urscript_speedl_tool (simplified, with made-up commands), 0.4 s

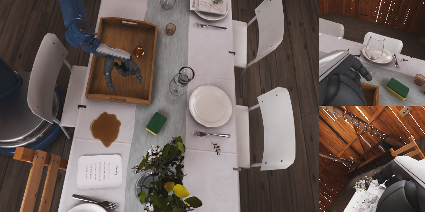R -370 699 -73, 98 18 12, 13 -1 -99, 136, tips 21 -15 175, 30 148 177, 6 149 178, -18 150 173, -40 147 146. L -31 952 447, 27 68 -68, -93 1 -36, 67, tips 22 -6 177, 22 -126 178, 9 -62 105, -14 -57 94, -30 -55 85. Camera 1101, 12 93 34, 99 -12 0

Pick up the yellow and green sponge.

right: speedl(in_tool([0.000, 0.000, 0.001, 0.00, 0.00, 0.00]), a=5)
right: rq_move(0)
right: set_thumb([0.000, 0.000, 0.000])
right: set_index([0.000, 0.000, 0.000])
right: set_middle([0.000, 0.000, 0.000])
right: set_ring([0.000, 0.000, 0.000])
right: set_little([0.000, 0.000, 0.000])
left: speedl(in_tool([0.114, -0.025, 0.208, -0.44, -0.07, 0.45]), a=5)
left: rq_move(132)
left: set_thumb([0.000, 0.000, 0.000])
left: set_index([0.000, 0.000, 0.000])
left: set_middle([0.000, 0.000, 0.000])
left: set_ring([0.000, 0.000, 0.000])
left: set_little([0.000, 0.000, 0.000])
